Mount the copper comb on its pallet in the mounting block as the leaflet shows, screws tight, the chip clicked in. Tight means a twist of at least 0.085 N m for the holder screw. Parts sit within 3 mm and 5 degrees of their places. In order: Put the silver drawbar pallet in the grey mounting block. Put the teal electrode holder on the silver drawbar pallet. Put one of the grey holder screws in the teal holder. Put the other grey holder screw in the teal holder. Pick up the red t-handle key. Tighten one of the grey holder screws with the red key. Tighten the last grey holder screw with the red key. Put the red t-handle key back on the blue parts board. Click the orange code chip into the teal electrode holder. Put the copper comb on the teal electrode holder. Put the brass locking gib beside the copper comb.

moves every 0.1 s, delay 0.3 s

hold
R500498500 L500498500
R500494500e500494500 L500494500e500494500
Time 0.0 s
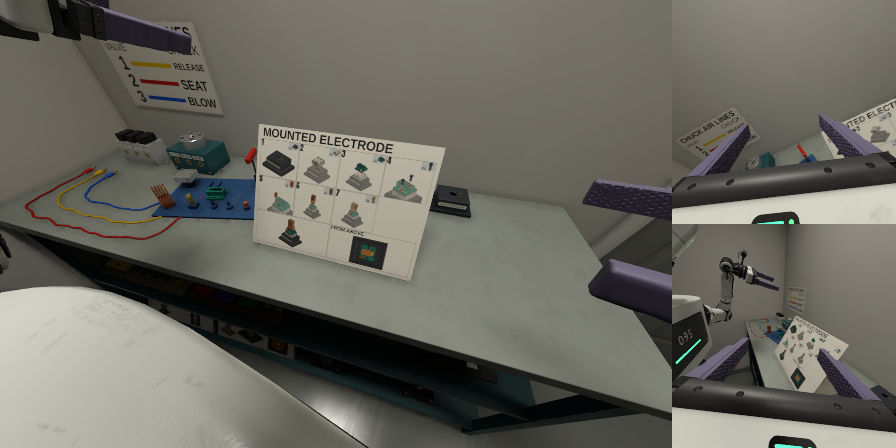C544 R554533282423517561563510577128e615586204 L432506361525526593588534467128e382555291 E528544

R500492500e499492499 L500492500e500492500
R500495500 L500495500
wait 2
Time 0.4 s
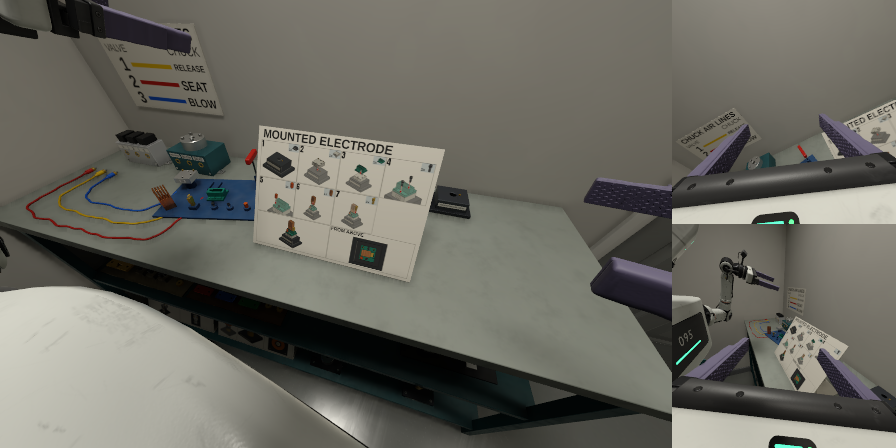C544 R554533282423517561563510577128e615586204 L432506361524526593588534467128e382555291 E528544

R500500500
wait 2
R505500509499503499500
R511501520498507498500
R518502532496511496500
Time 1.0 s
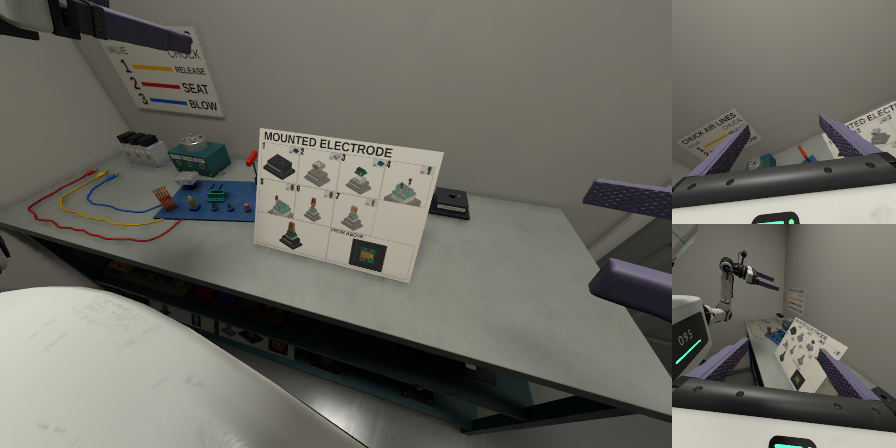C544 R554533282423517561563510577128e615586204 L432506361525526593588534467128e382555291 E528544

R523502541495514495500
R526502546495516495500
R528502547495517495500e507480522
R528502547495517494500e504480526
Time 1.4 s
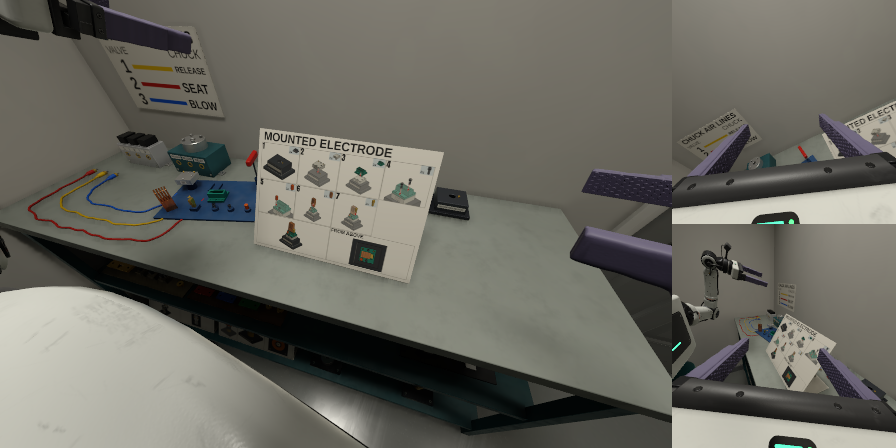C544 R560533293432524569573510568128e620579208 L432506361524526593588534467128e382555291 E528544

R528503547495517494500e502480528
R528502546495518494500e500480529
R528502546495518494500e497480531
R528502546495517494500e494480532
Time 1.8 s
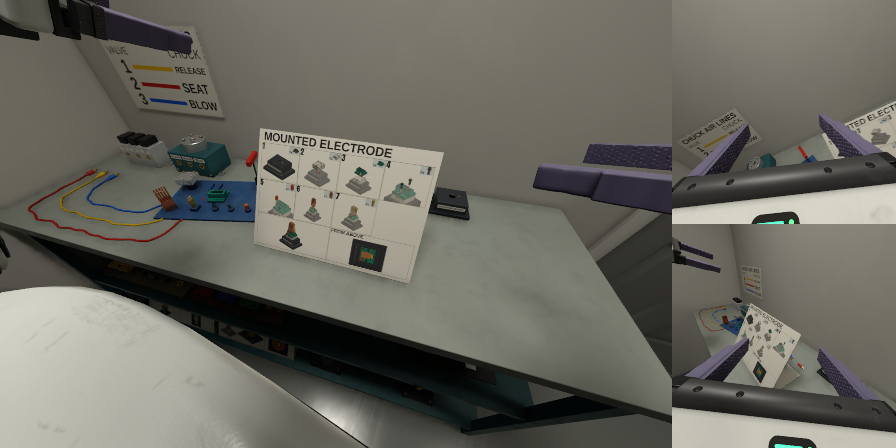C544 R571535314453535581588507547128e622570219 L432506361524526593588534467128e382555291 E528544

R528502545495517495500
R529502545495517495500
R528502545495517494500
R528501544495518494500
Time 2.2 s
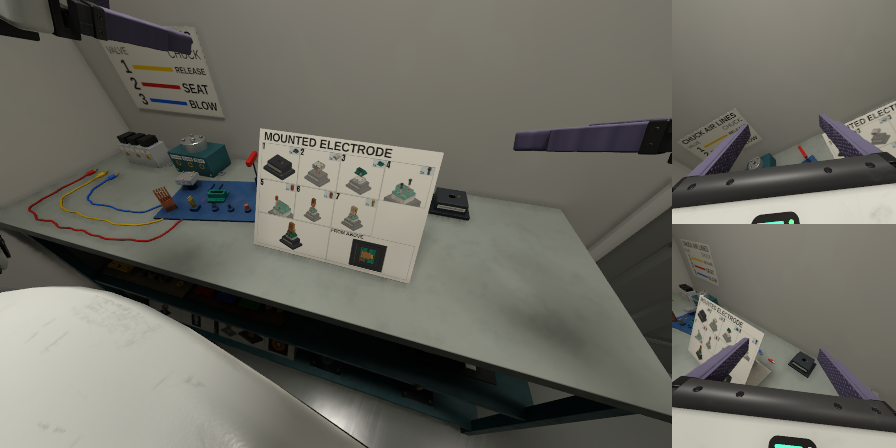C544 R584536335479545587597502523128e620560233 L432506361524526593588534467128e382555291 E528544

R528501543495518494500
R527501542495517494500
R525502540495515494500
R520501533496513495500
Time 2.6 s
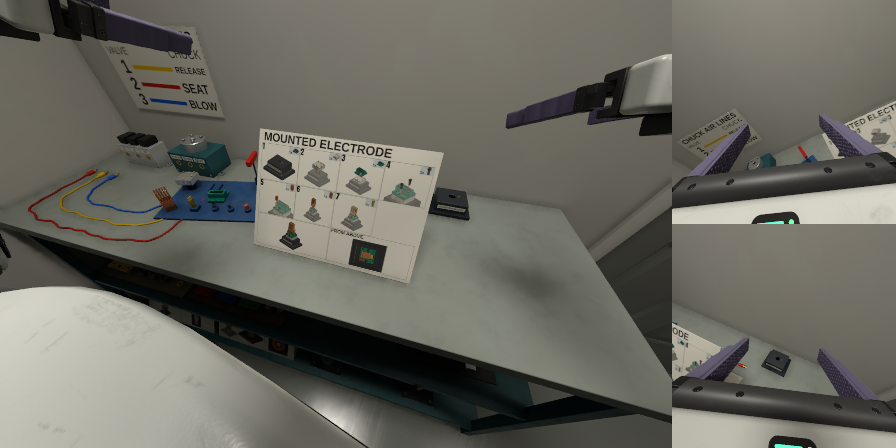C544 R597536354506553585600494497128e612550248 L432506361524526593588534467128e382555291 E528544

R514500524498510497500
R508500513500505498500
hold
hold
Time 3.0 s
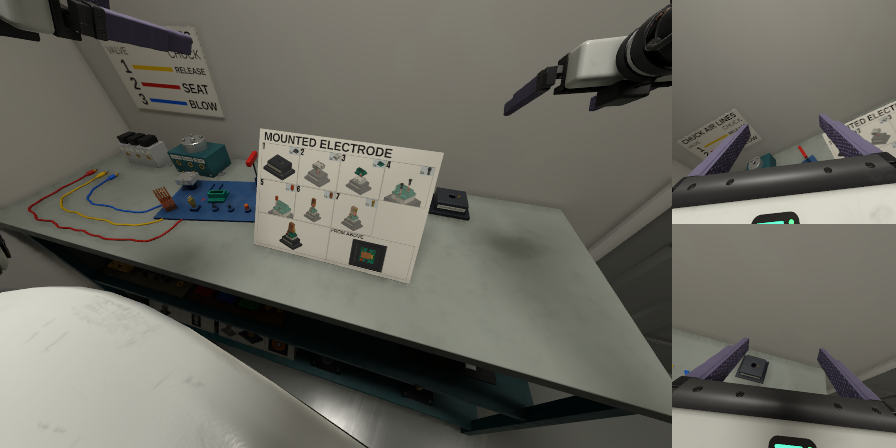C544 R607537370527558577596486477128e602539259 L432506361524526593588534467128e382555291 E528544

R499500500500500500500
hold
hold
B500500502
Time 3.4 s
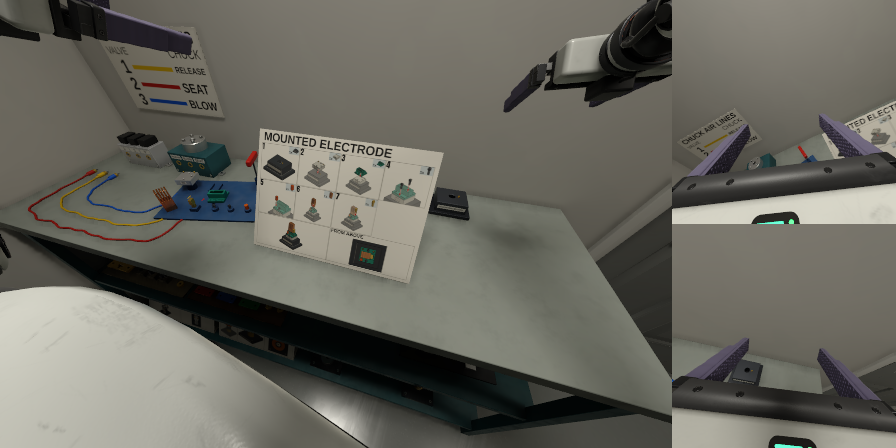C544 R608537372530557576595484474128e601539259 L432506361524526593588534467128e382555291 E528544

B501500507
B501500513
B502500520
B502500525
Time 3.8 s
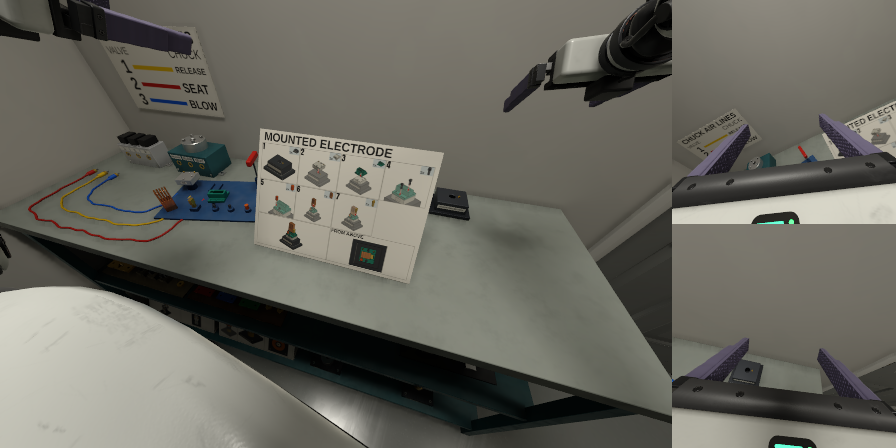C544 R608537372530557576595484474128e601539260 L432506361524526593588534467128e382555291 E528544

R499500501 L499500499 B503500531
B503500536
R499500501 L499500500 B503500542
B504500547
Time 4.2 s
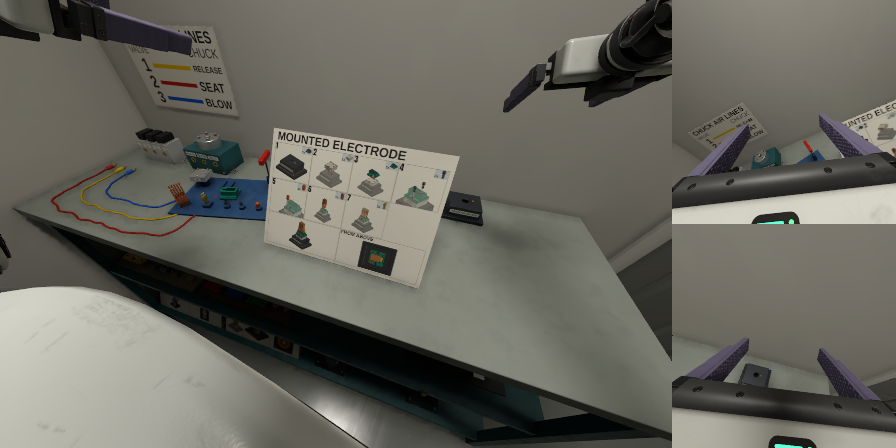C544 R608537373530557576595484474128e600539261 L432506361524526593588534467128e381555289 E528544

L499500500 B505500551
B505501555
B505501560
R499499500 B506500564
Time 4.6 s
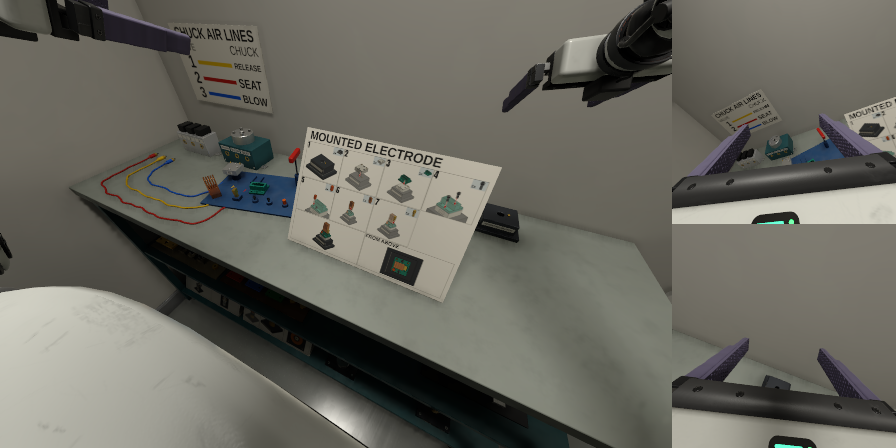C544 R608537373530557576595484474128e601539260 L431506361525526593588534467128e382556291 E528544

B506500568
R500500500 B506500571
R499500500 L499500500 B506501574
B507501577
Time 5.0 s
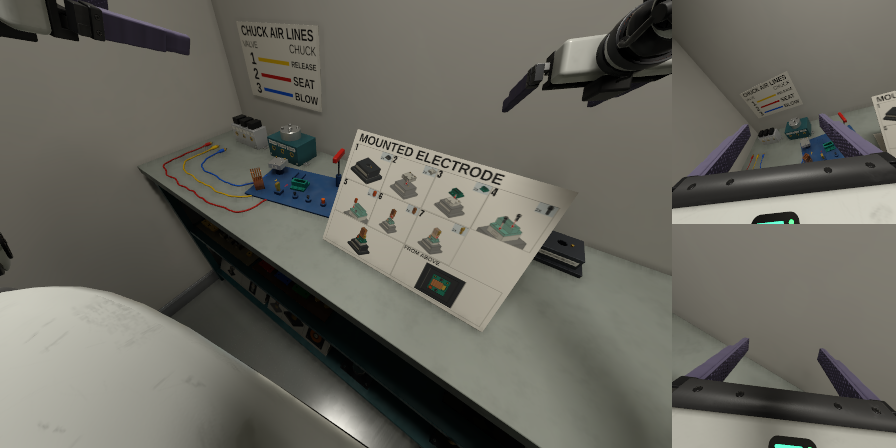C544 R607537373530557576595484474128e599539263 L431506361525526593588534467128e380556288 E528544

B507500579
B507500580
R500500500 B507501581
B507501582
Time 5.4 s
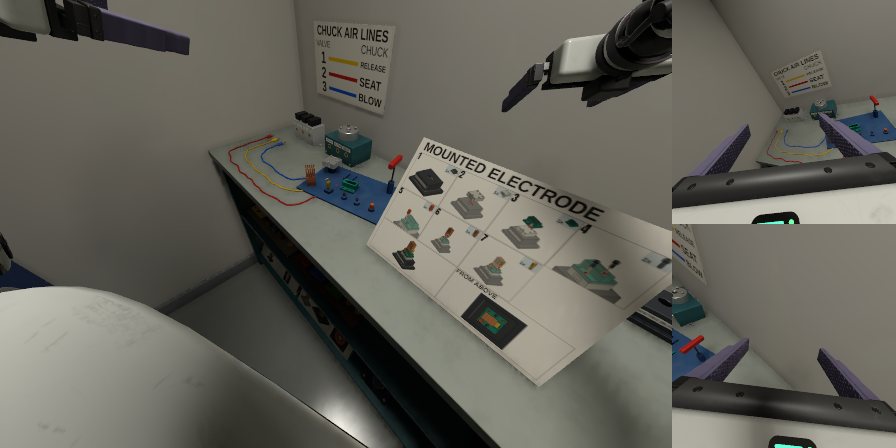C544 R607537373530557576595484474128e599539263 L431506361525526593588534467128e380556288 E528544

B507500583
L500500499 B507500583
B507501582
B507501581
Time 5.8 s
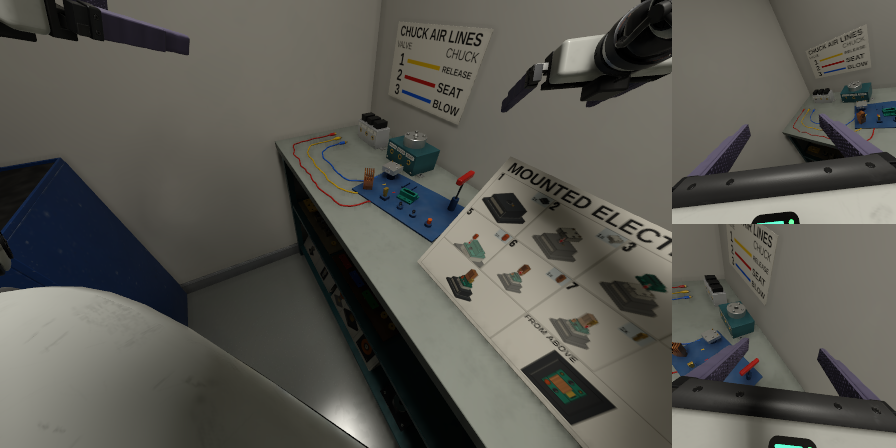C544 R607537373530558576595484474128e599539263 L431506361525526593588534467128e380556287 E528544

B507500580
B507500578
B507501576
B506501573
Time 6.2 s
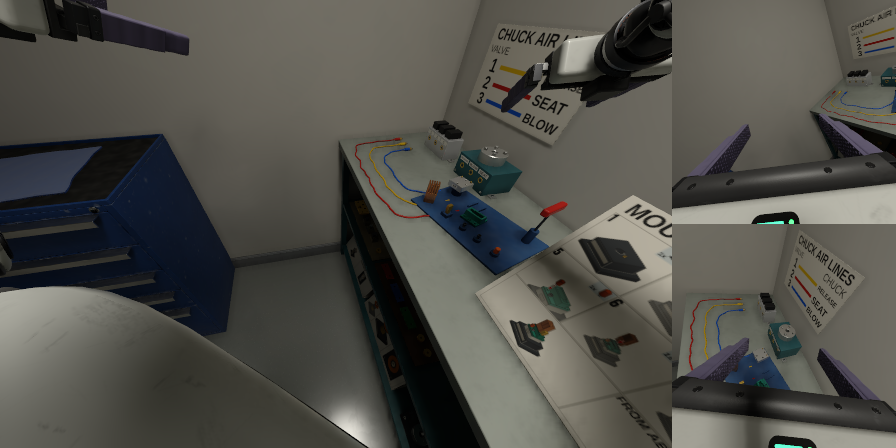C544 R607537373530558576595484474128e599538263 L431506360525526593588534467128e380556287 E528544

B506500570
B506500567
R501500499 B506500564
L501500501 B505500560
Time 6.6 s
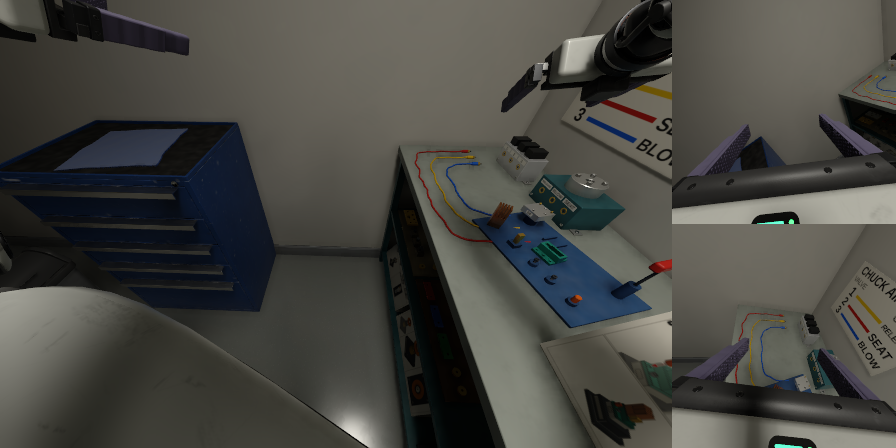C544 R607537373530558576595484474128e599538263 L431506360525526593588534467128e381556288 E528544

R500500499 B505501555
B504501550
R501500500 B504500545
R501500500 B503500541
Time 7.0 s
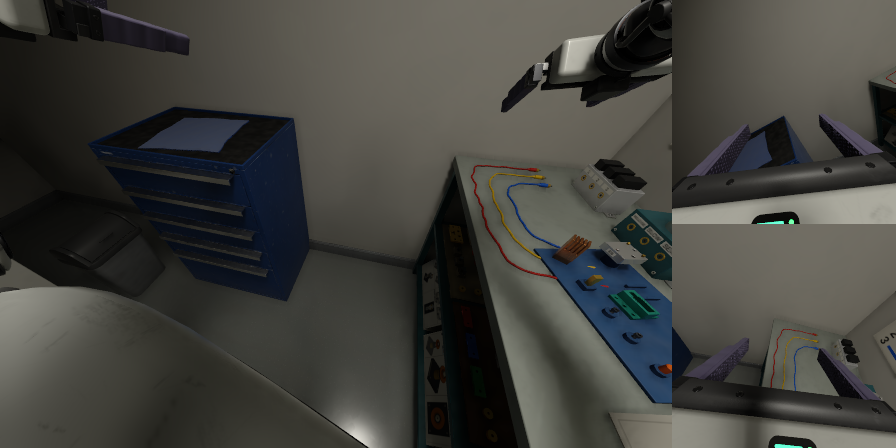C544 R607537373530557576595484474128e599539262 L431506361525526593588534467128e381556289 E528544

L501500500 B503500535
B503500530
B502500524
R501500499 B501500518
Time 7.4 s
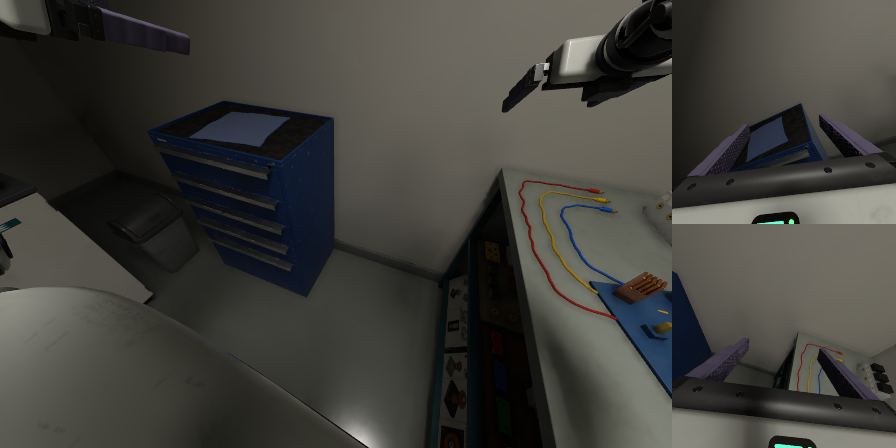C544 R607537373530557576595484474128e600539261 L431506361525526593588534467128e381556290 E528544

R501500498 L501500500 B501500512
R501500499 B501500507
hold
hold
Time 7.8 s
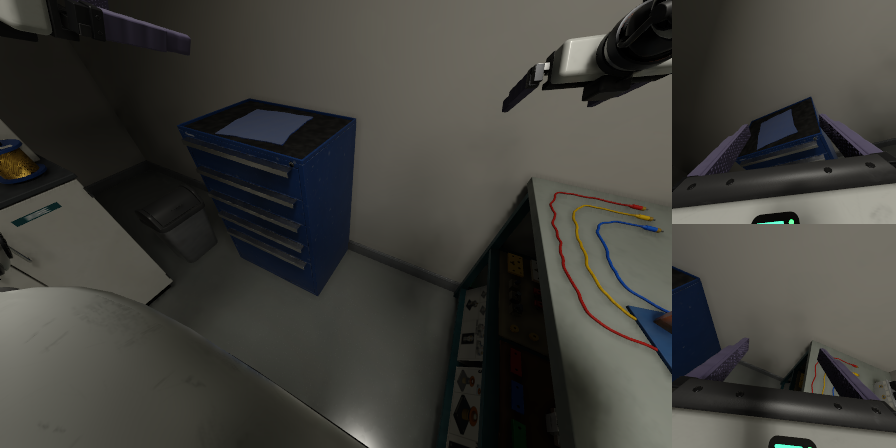C544 R608537373530557576595484474128e601539260 L432506361525526593588534467128e382556291 E528544

hold
hold
hold
E493499
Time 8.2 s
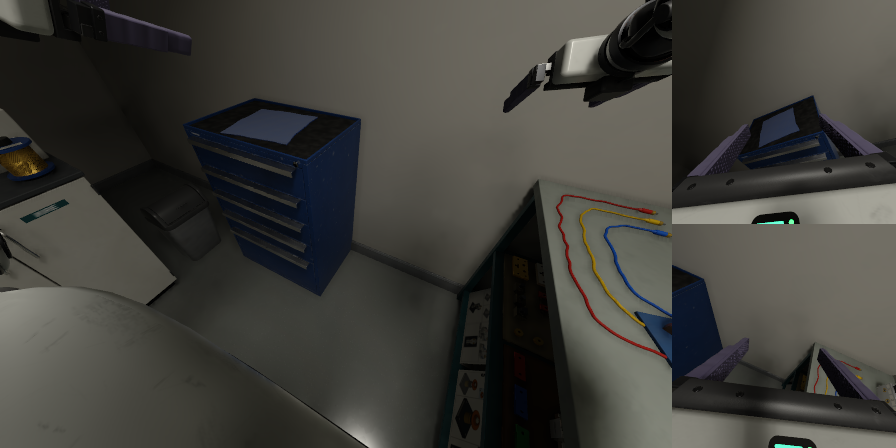C544 R608537373530557576595484474128e601539259 L432506361525526593588534467128e382555291 E528544

E473496
E443491
E410486
E382482
E363480
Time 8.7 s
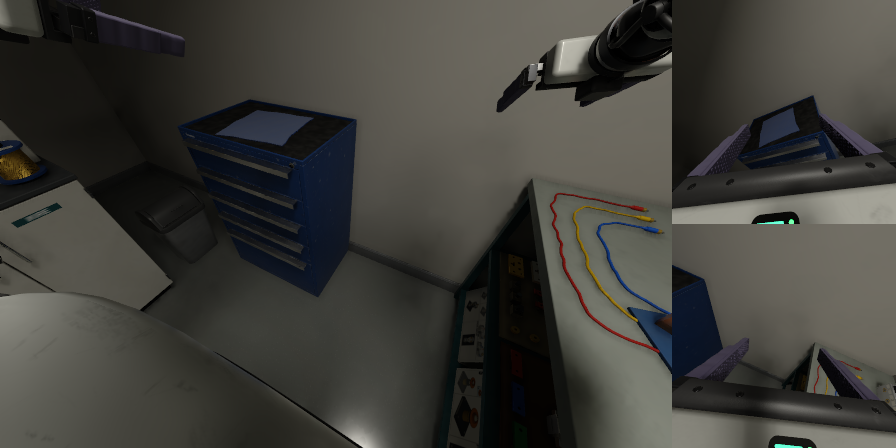C544 R598537379525557578597484480128e599539265 L423506356518526595590534473128e378556283 E524544

E355479
E358479
E372481
E397484
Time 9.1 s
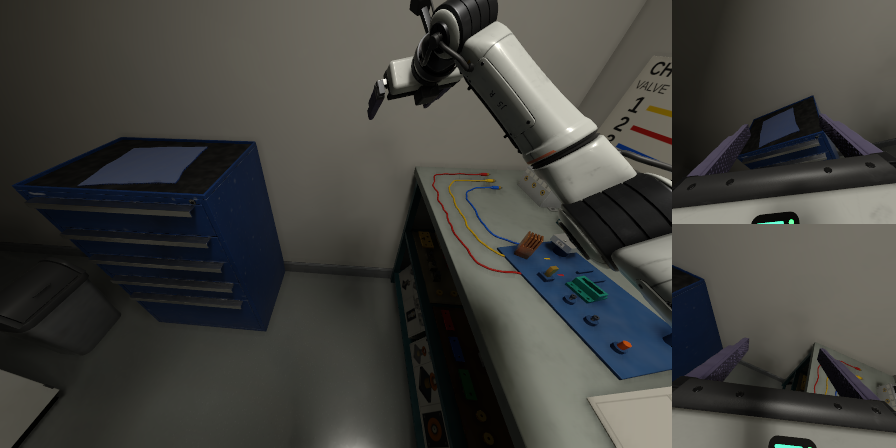C539 R511539406483557580594484531128e568541307 L371508299469526591592534521128e368557213 E494539

E430489
hold
hold
hold
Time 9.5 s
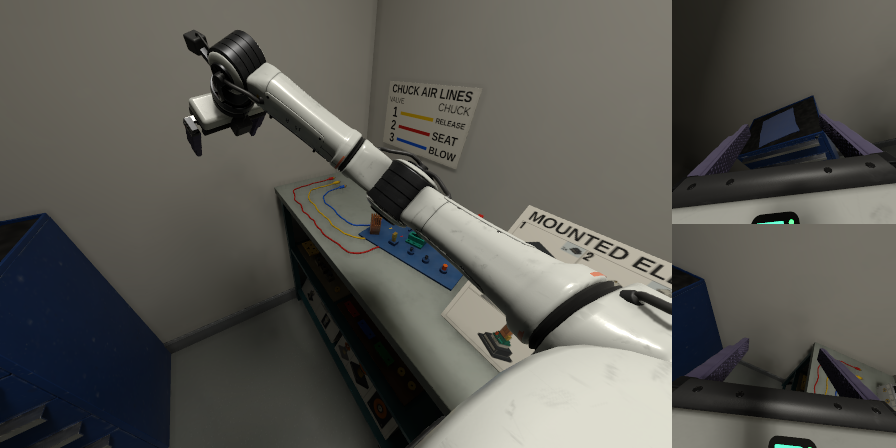C535 R418541384444557560564484575128e518543329 L353510220426526562567534566128e395559145 E463535

hold
hold
hold
hold
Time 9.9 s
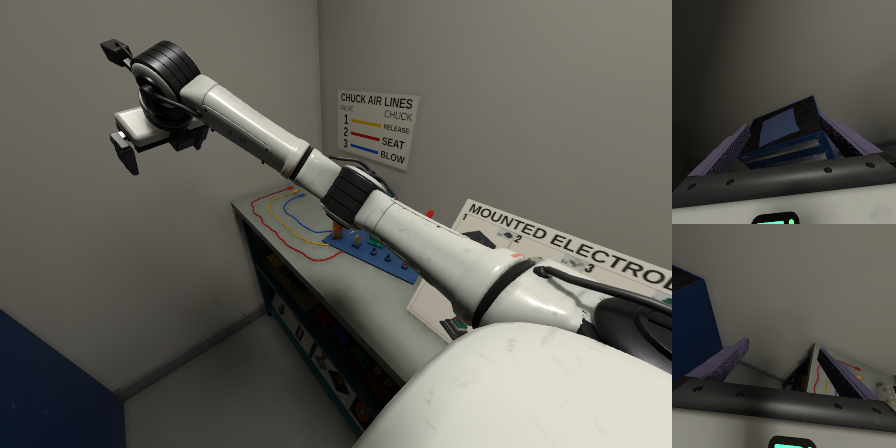C534 R405541376439557555557484580128e509543330 L355510206421526555561534571128e403559136 E458534

R510505505500504500460
R522510511500509501460
R533515517500513502460e523508513
R540519520500517502500e528506514
R544521521499518502462e527506512
R544521521499518502500e525505510
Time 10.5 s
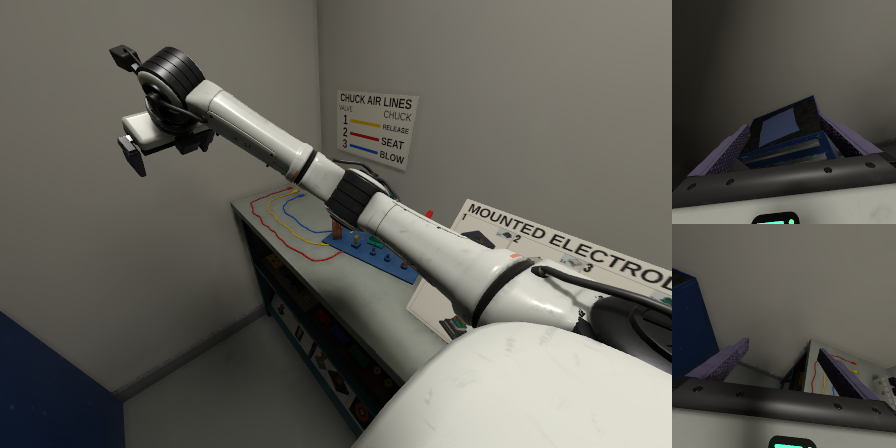C534 R411544379444557560565485575120e515546333 L355510206421526555561534571128e403559136 E458534

R545521522499518501500e526501509
R545522521499518501500e524497508
R545521521500519502500e522498506
R545521520500519502500e521497505
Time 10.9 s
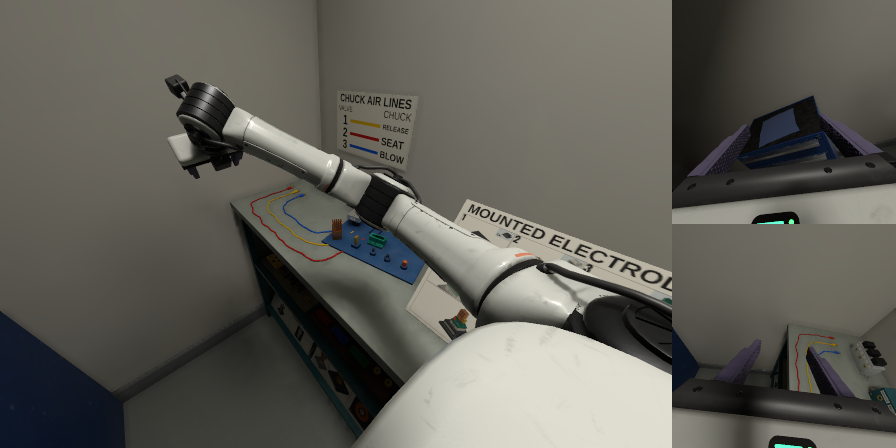C534 R431553388460555573583488554071e527548338 L355510206421526556561534571128e403560136 E458534

R545522520499518501500e519496504
R546521520499518501500e518493504
R545521519500519502500e516491503
R546521519500519502500e513495502
